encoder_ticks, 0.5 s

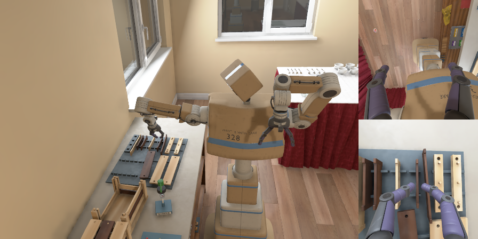R joints -11 104 -130 100 26 10 -4, -265 -586 95, -40 9 -91, 10 99 6, 13, tips 0 -15 146, 0 14 147. L joints 152 16 -94 108 -84 60 -88, 251 132 438, 0 0 -100, 0 -100 0, 126, tips 0 75 146, 0 -74 147. Torso joints 533. Base. Camera 1462 -81 1271, -85 -17 -50, -16 98 -6
1923,3226,571,3181,2346,2162,2006,13,0,-15,146,0,14,147,3773,2236,977,3273,1094,2726,1052,126,0,75,146,0,-74,147,533,0,0,2048

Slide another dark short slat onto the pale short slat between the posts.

1928,3186,565,3158,2345,2137,2011,13,0,-15,146,0,14,147,3773,2235,977,3273,1094,2726,1053,126,0,75,146,0,-74,147,533,0,0,2048
